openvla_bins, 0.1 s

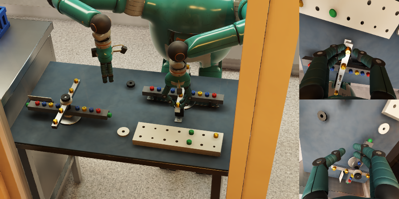R -160 -89 1844, 4 74 67, 15 65 -74, 18, tips 0 -18 145, 12 17 146, -12 18 147. L 102 12 1794, 2 75 66, -100 1 3, 16, tips 0 17 145, 12 -16 147, -12 -16 146. Base. Camera 1303, -4 -75 -66

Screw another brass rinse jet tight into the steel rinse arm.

128 128 128 128 128 128 37 128 128 128 128 128 128 128 128 128 128 128 128 126 97 101 32 128 128 128 128 128 128 128 128 128 128 128 128
